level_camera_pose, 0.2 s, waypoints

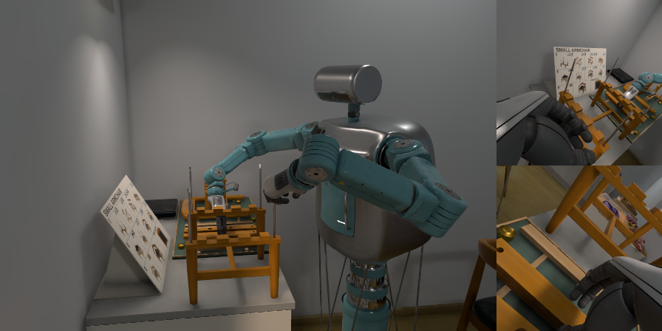R -109 582 1446, 1 100 0, 11 0 -99, 34, tips 15 22 124, 24 71 126, 7 71 125. L 94 277 908, 33 57 75, 94 -25 -23, 8, tips 15 -35 124, 24 -58 125, 6 -59 125. Base. Camera 1387, 0 22 98, 100 1 0
R473646612501600500511500401034t500500500i500500500m500500500 L523569477533557575594475477008t500500500i500500500m500500500 B500500500

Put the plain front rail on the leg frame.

R473647611501600500510500400026t500506500i500494500m500495500 L523569477533557575594475478008 B500499500
